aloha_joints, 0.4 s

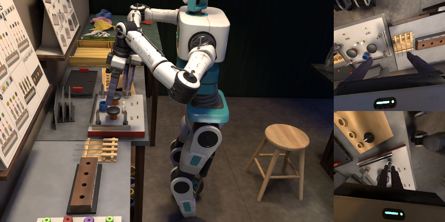R joints 89 16 -93 111 80 -74 31, 372 57 94, 11 24 -96, -91 41 0, 13. L joints 71 76 -49 123 90 -103 44, 398 348 212, 22 0 -98, 0 100 0, 128. Torso joints 392. Base. Camera 219 1464 806, -3 -86 -51, -100 0 7
[1.241, 1.327, -0.848, 2.149, 1.565, -1.797, 0.776, 1.00, 1.552, 0.275, -1.629, 1.942, 1.393, -1.284, 0.540, 0.10, 0.392, 0.000, 0.000, 0.000]

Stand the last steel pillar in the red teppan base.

[1.235, 1.070, -0.931, 2.155, 1.373, -1.799, 0.984, 0.70, 1.597, 0.276, -1.600, 1.944, 1.450, -1.306, 0.535, 0.19, 0.394, 0.000, 0.000, 0.000]
